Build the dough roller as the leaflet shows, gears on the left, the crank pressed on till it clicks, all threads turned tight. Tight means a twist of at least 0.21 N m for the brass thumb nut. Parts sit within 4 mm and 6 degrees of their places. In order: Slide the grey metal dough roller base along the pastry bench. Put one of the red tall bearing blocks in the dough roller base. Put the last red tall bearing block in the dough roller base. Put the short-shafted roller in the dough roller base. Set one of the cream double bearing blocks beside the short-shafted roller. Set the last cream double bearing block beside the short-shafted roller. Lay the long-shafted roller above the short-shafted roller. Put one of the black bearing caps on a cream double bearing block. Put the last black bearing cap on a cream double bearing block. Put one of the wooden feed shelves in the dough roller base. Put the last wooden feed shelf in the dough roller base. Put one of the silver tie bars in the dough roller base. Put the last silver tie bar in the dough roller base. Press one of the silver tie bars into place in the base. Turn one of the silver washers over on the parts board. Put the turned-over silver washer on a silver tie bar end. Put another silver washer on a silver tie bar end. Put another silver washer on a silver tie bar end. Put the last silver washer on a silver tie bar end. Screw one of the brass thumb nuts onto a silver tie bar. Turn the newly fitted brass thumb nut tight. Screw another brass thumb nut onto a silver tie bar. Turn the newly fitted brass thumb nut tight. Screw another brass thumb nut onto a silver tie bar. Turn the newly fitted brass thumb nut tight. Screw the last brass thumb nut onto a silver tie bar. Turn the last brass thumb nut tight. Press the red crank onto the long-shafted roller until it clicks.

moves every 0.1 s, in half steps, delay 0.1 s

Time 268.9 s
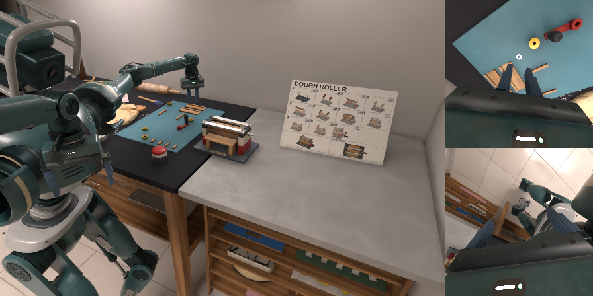C532 R417617384500600500408500461110e398548313 L460649597499600500408499461026e400600554

L500574500
L502558501
L502542501
L500532500
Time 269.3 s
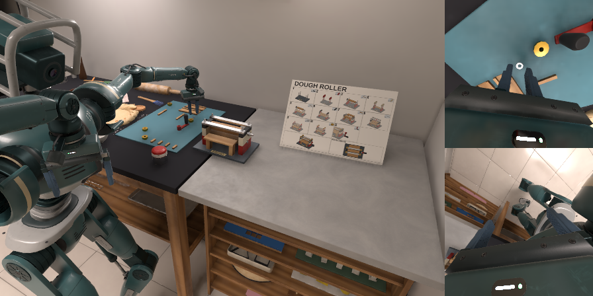C532 R417617384500600500408500461110e398548313 L460666598500600500408500460026e400601554

L500526500
L500514500
L500504500
hold
hold
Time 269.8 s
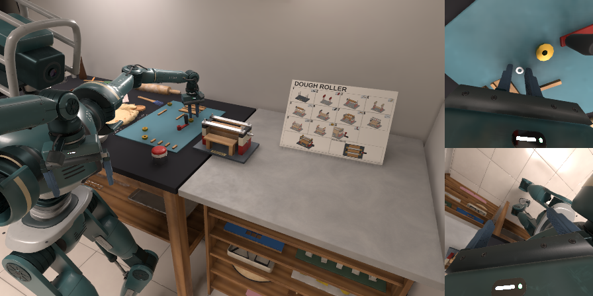C532 R417617384500600500408500461110e398548313 L460670598500600501408500460026e401601554

L500504500500500500496
hold
hold
L502504501500500500496
hold
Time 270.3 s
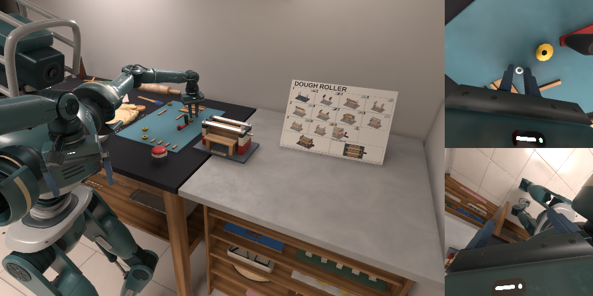C532 R417617384500600500408500461110e398548313 L460670597500600501408500460019e401601554

L502504501500500500496
hold
L500504500500500500496
hold
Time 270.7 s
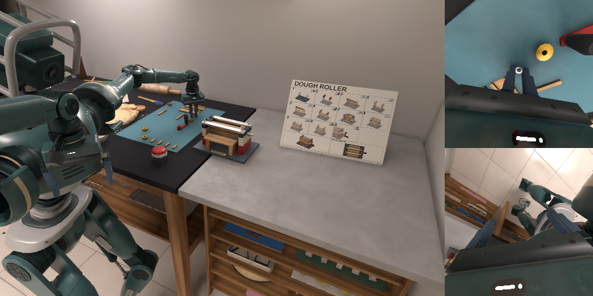C532 R417617384500600500408500461110e398548313 L460670597500600500408500460014e401601554

hold
hold
L502504501500500500506
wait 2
L500480500e490504501
L500456500e487504500
L499432502
L502420496
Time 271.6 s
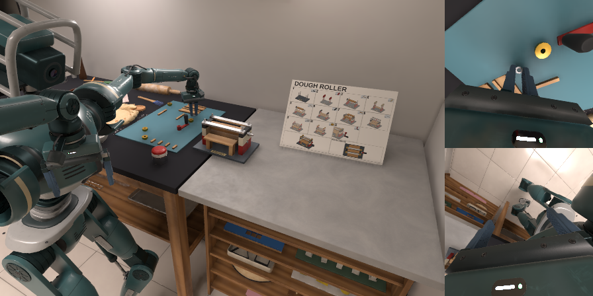C532 R417617384500600500408500461110e398548313 L460666598500600500408500460014e400602554

L515418481
L533422461500498500500
L553444440500496500500
L568470425500496500500
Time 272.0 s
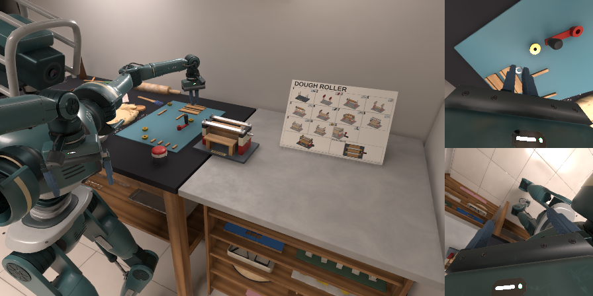C532 R417617384500600500408500461110e398548313 L464649593500600500409500459014e400601554

L572484418499496502500
L573484416500494500500
L572484418500494500500
L572484418500496500500
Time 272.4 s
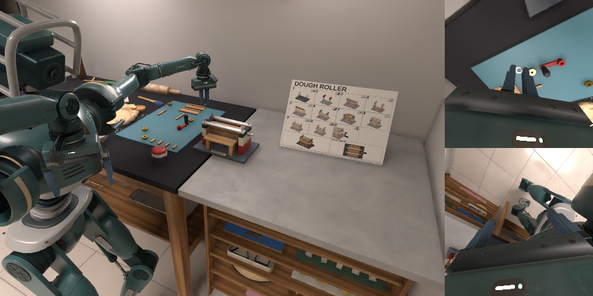C532 R417617384500600500408500461110e398548313 L479643576500600501410500456014e408601553

L573486416500496500500
L573484416498496499500
Re500498500 L571484420498496499500e565494476
L572484418500494500500
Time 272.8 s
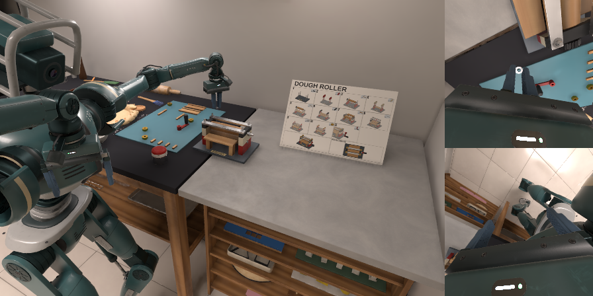C532 R417617384500600500408500461110e398548313 L494640558500600501412500453014e422602549

L572484418500494500500
L573486416498496499500
L572484418498496499500
L572484418501496498500
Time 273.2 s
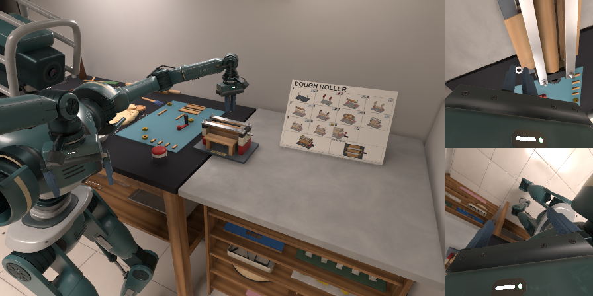C532 R417617384500600500408500461110e398548313 L510637540500600500414500450014e437601542

L566486424501496498500
L558488436500496500500
L542490452500496500500
L526494469
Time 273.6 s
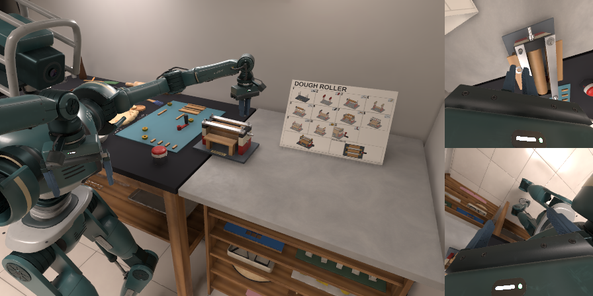C532 R417617384500600500408500461110e398548313 L524633524500600500415500447014e452598529

L513498484
L505500496
hold
hold
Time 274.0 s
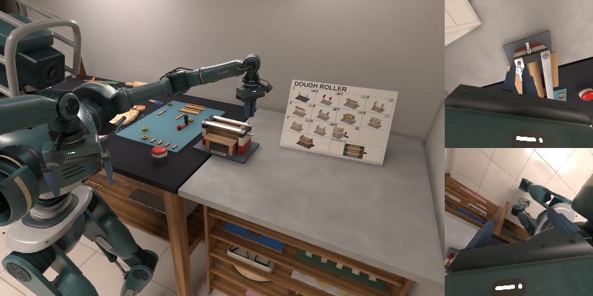C532 R417617384500600500408500461110e398548313 L528633519500600500416500446014e456598525

L499512502
L497522501
L497522501
L499516502
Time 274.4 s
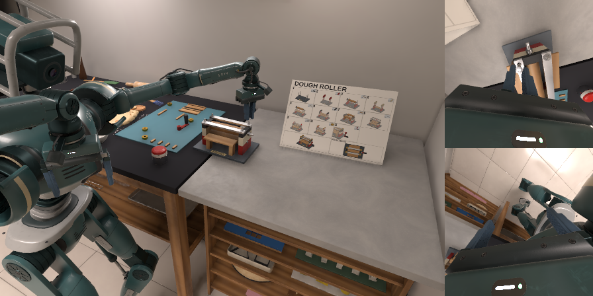C532 R417617384500600500408500461110e398548313 L527636520500600500416500446014e455599526

hold
hold
hold
L500504500
L500510500
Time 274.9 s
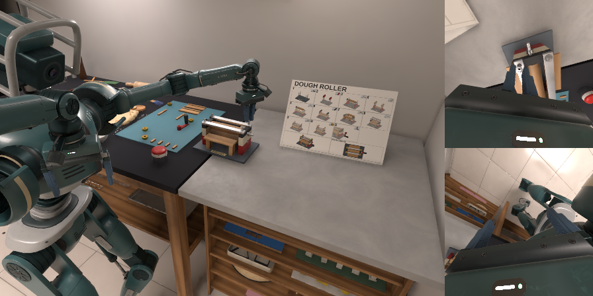C532 R417617384500600500408500461110e398548313 L527637520500600500416500446014e455600527

L500512500
L500510500
hold
hold
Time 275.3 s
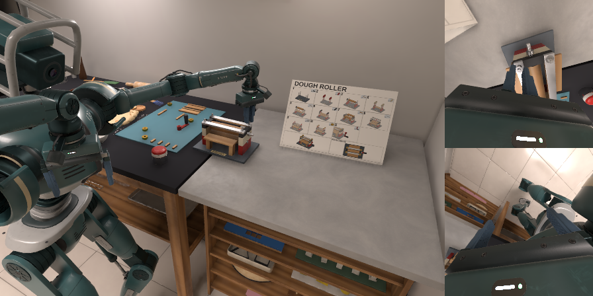C532 R417617384500600500408500461110e398548313 L527639520500600500416500446014e454601527

hold
L500506500
L500512500
L500512500
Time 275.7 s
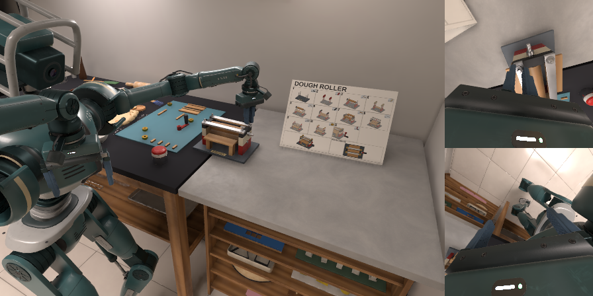C532 R417617384500600500408500461110e398548313 L527640520500600500416500446014e454601527

L500510500
L500506500
hold
hold
L500504500500500500516
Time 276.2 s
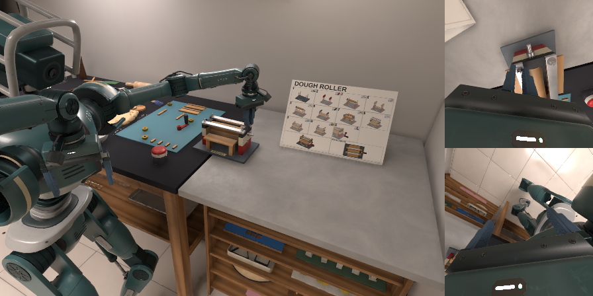C532 R417617384500600500408500461110e398548313 L527642520500600500416500446014e454602527

hold
hold
hold
hold
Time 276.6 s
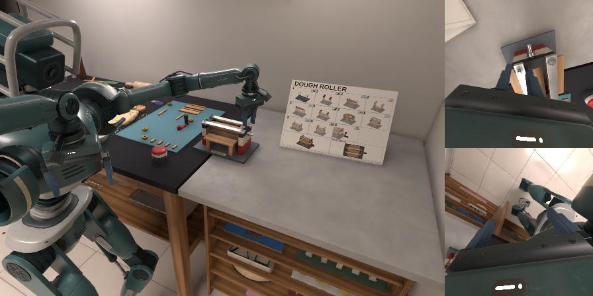C532 R417617384500600500408500461110e398548313 L527642520500600500416500446030e454602527

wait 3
L498480499
L497458501
L495444509500492500500
L487446520500484500500
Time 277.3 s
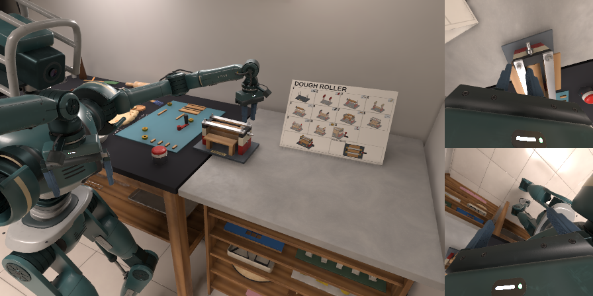C532 R417617384500600500408500461110e398548313 L527636520500600500416500445030e454600527

L479468534500474500500
L472490544500466500500
L469500549500462500500
L469500549500462500500
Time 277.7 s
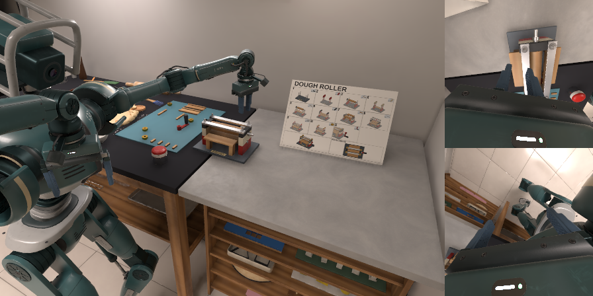C532 R417617384500600500408500461110e398548313 L522630528500600500430500429030e451597530

L469500549500462500500
L469500549500462500500
L468502551500462500500
L469502549500464500500
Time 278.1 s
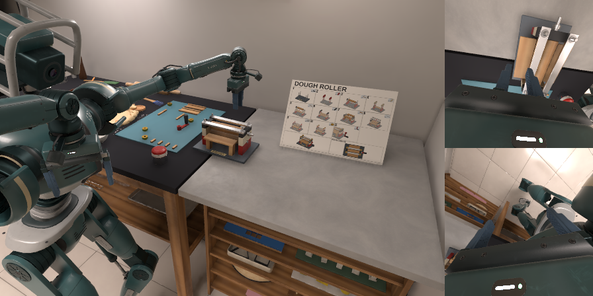C532 R417617384500600500408500461110e398548313 L515630539500600500453500412030e445598536

L470500547500464500500
L470498547499462502500
L469500549499462502500
L469500549500462500500
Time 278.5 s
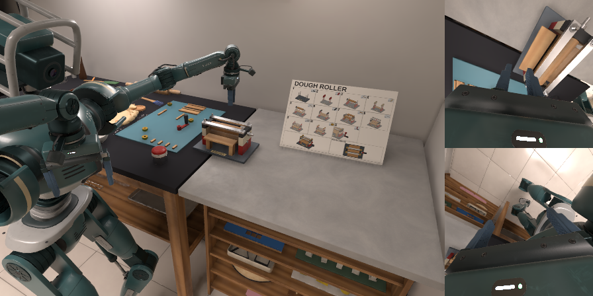C532 R417617384500600500408500461110e398548313 L509630549500600500480500402030e439599541

L470500547500462500500
L469500549500462500500
L469500549500464500500
L470500547500464500500
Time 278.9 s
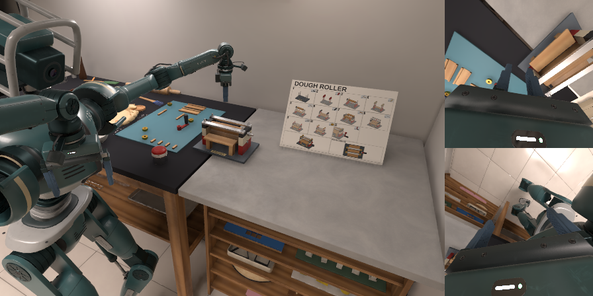C532 R417617384500600500408500461110e398548313 L503630559500600500505500400030e433599544

L471500546500464500500
L475500539500470500500
L481500531502478501500
L487500520502484501500
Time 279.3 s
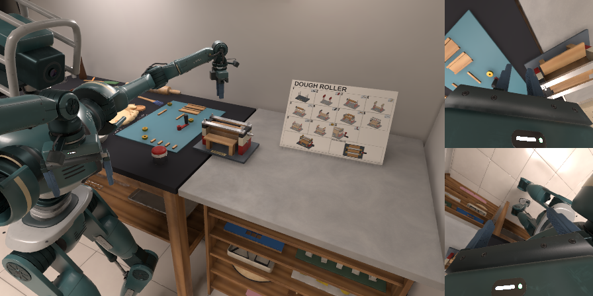C532 R417617384500600500408500461110e398548313 L496630569500600500532500405030e429599546

hold
hold
hold
B500498505
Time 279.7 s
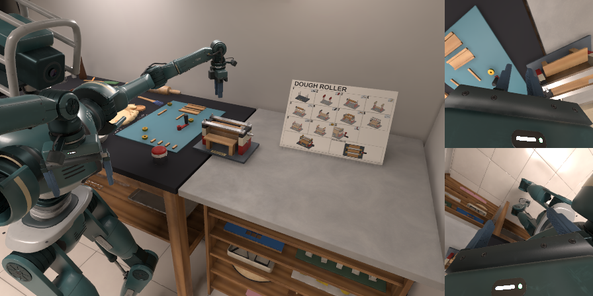C532 R417617384500600500408500461110e398548313 L495630571500600500537500407030e428599547

B498494519
B496488537
B495483551
B495482555
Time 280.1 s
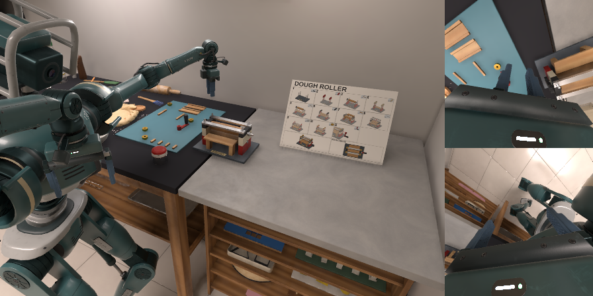C532 R419617384500600500411500455110e402548312 L481630577500600500544500410030e420599547

L500500500 B495483550
B496488536
B498495517
hold
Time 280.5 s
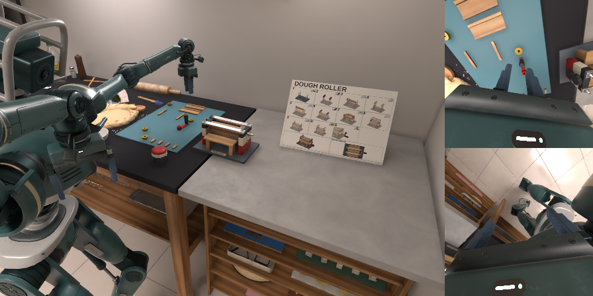C532 R420617384500600500418500443110e415548311 L457630583500600500555500417030e398599546

hold
hold
hold
hold
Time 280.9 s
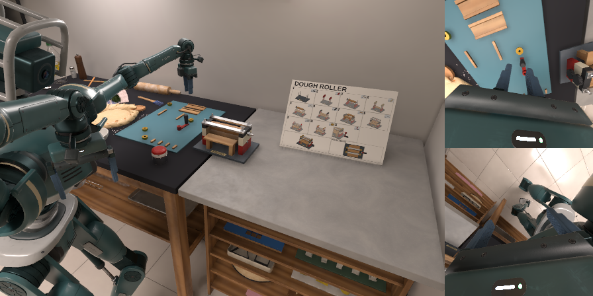C532 R420617384500600500418500443110e415548311 L458630584500600500555500417030e397599546

hold
L500530500500500500510
L500558500
L500576500
L501578498
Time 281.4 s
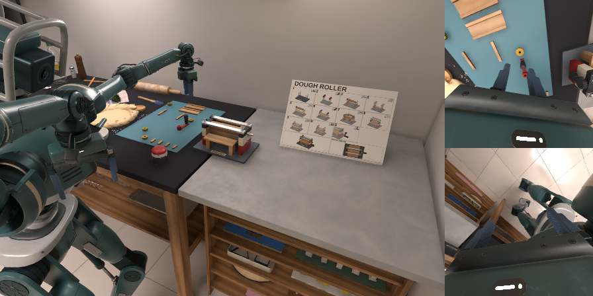C532 R420617384500600500418500443110e415548311 L457636584500600500555501417040e395601546

L501578498
L500578500
L500576500
L501572498
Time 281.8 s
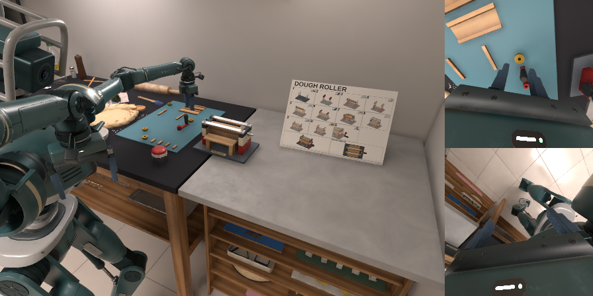C532 R420617384500600500418500443110e415548311 L457653583500600500555501417040e392604547

L501558498
L500542500
L500532500
L500526500
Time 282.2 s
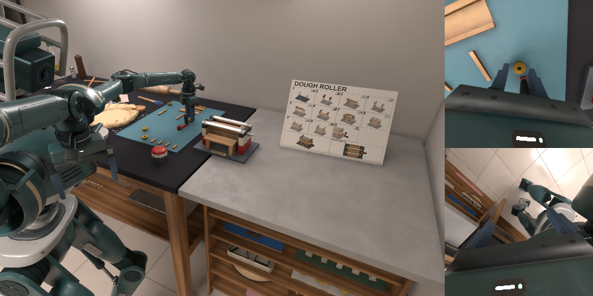C532 R420617384500600500418500443110e415548311 L457666583500600500555500417040e392606547

L500514500
L500504500
hold
hold
L500500500500500500460
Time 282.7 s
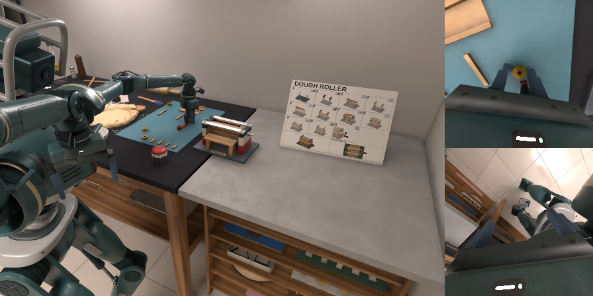C532 R420617384500600500418500443110e415548311 L457670583500600500555501417040e392606547

hold
hold
hold
hold
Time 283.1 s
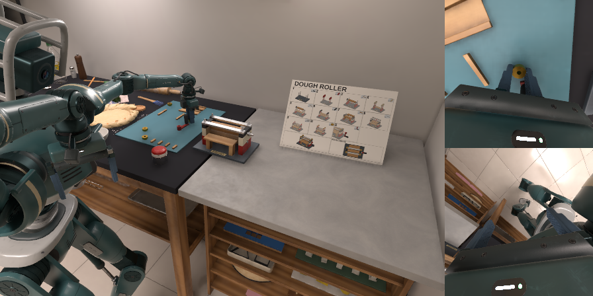C532 R420617384500600500418500443110e415548311 L457670583500600500555501417025e392606547

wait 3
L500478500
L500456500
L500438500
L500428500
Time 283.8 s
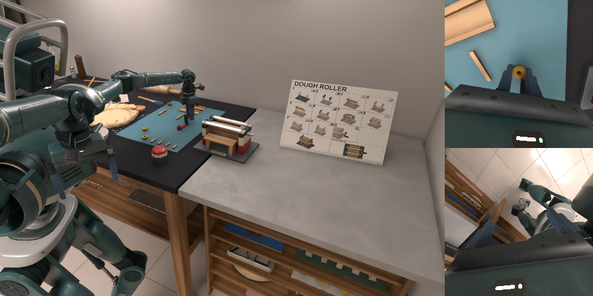C532 R420617384500600500418500443110e415548311 L457664583500600501555500417025e392606547

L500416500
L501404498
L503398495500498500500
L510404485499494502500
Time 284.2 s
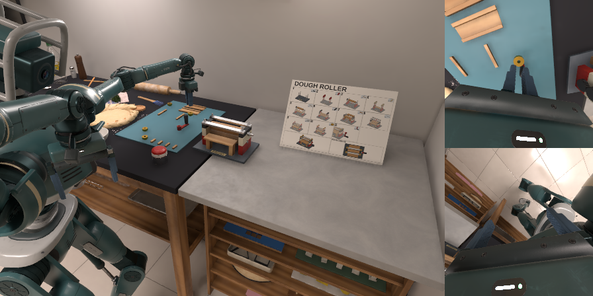C532 R420617384500600500418500443110e415548311 L458644583500600500555500417009e393603547

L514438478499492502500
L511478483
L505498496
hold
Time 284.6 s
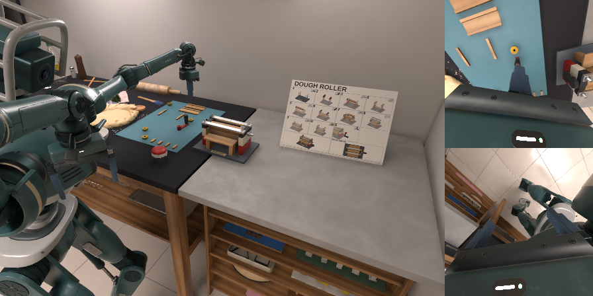C532 R420617384500600500418500443110e415548311 L460633580500600500559500419000e397601546

hold
L496528507500502500540
L490558515500504500500
L486572517500506500500
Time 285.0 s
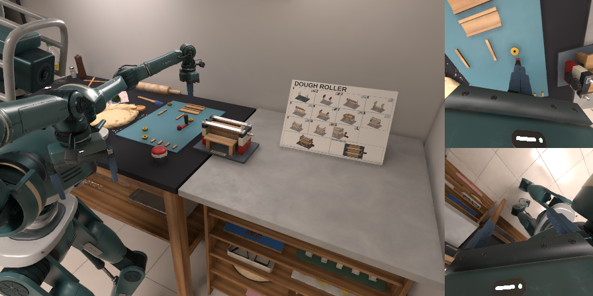C532 R420617384500600500418500443110e415548311 L459637581500600500558500418004e397602546

L489570517
L495554509501504498500
L498538504
L500518500500500500500
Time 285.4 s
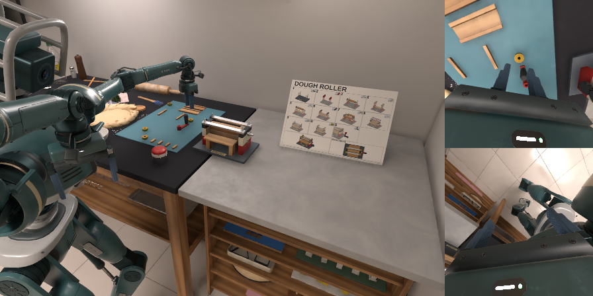C532 R420617384500600500418500443110e415548311 L458650584500600500555500417039e393604547

hold
hold
L500500500
L500504500
L500524500
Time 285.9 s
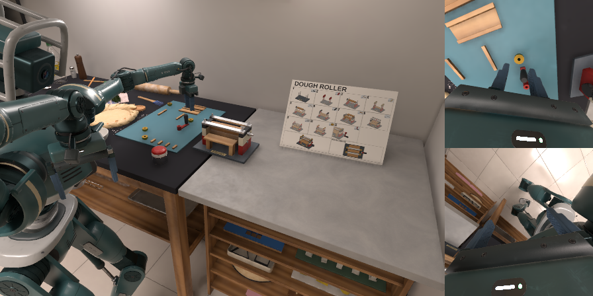C532 R420617384500600500418500443110e415548311 L457652584500600500555500417040e392604547

L500548500
L500556500
L500554500
L501544498
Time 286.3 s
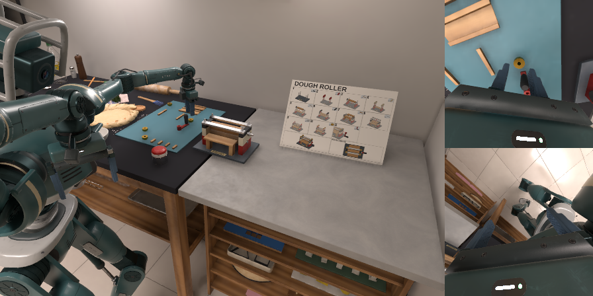C532 R420617384500600500418500443110e415548311 L457660584500600500555500417040e392605547

L500532500
L500524500
L500522500
hold
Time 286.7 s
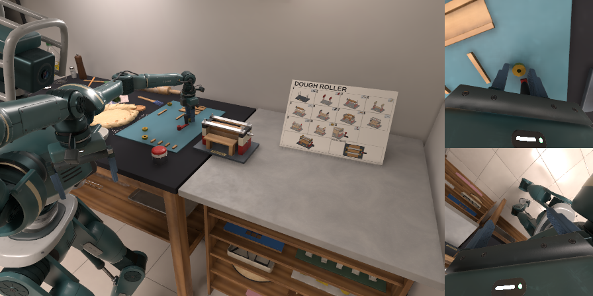C532 R420617384500600500418500443110e415548311 L457668583500600500555500417040e392607547

L500504500
hold
hold
L500500500500500500460
hold
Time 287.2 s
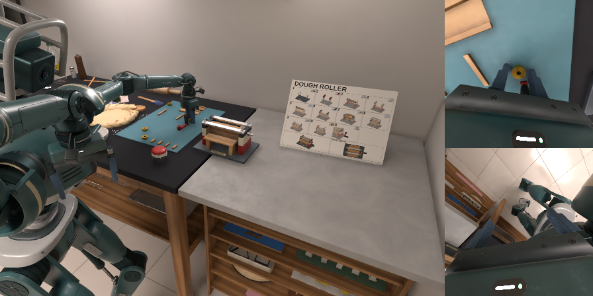C532 R420617384500600500418500443110e415548311 L458670583500600500555500417040e392607547

hold
hold
hold
hold
L500478500
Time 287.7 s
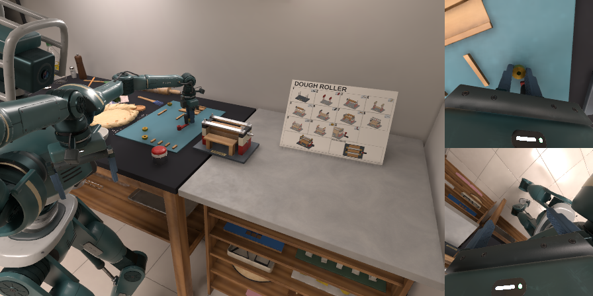C532 R420617384500600500418500443110e415548311 L458670583500600500555500417025e392607547

L500456500
L499438502
L500428500
L500412500
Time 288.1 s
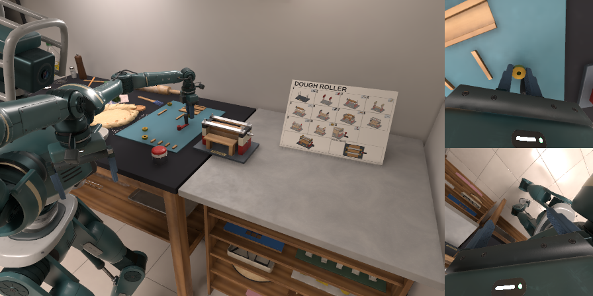C532 R420617384500600500418500443110e415548311 L457662584500600500555500417025e392606547

L501402498
L504398493500498500500
L510406485500494500500
L527424462500488500500
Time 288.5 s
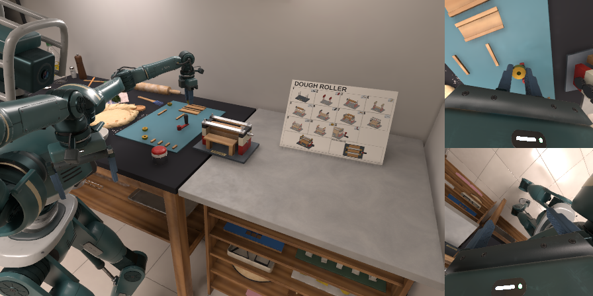C532 R420617384500600500418500443110e415548311 L458641583500600500556500417025e394603547

L542448439499480502500
L554474422501474503500
L558492418500472500500e531498489
L560500414498472499500e532498488
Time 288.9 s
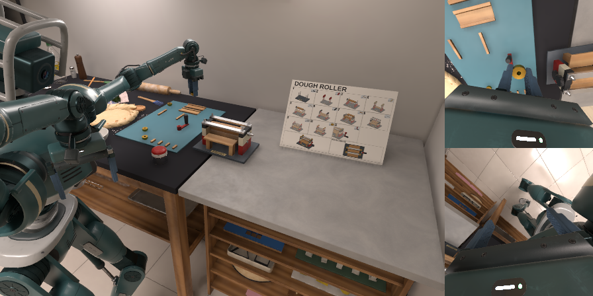C532 R420617384500600500418500443110e415548311 L466629571500600501567501426025e401602545

L557500415498472499500
L560500414500472500500
L559500416500472500500
L552506426500474500500
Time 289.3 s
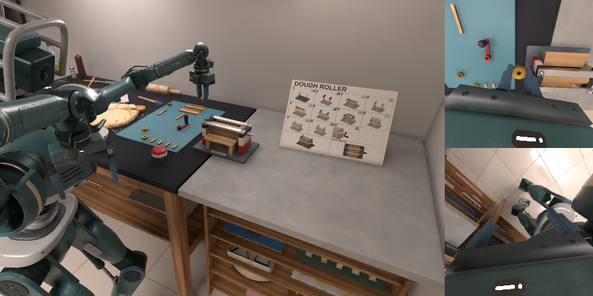C532 R420617384500600500418500443110e415548311 L479629553500600500581500441025e410602542

L541512441498480499500
L524520463498488499500
L508526489
L500518500
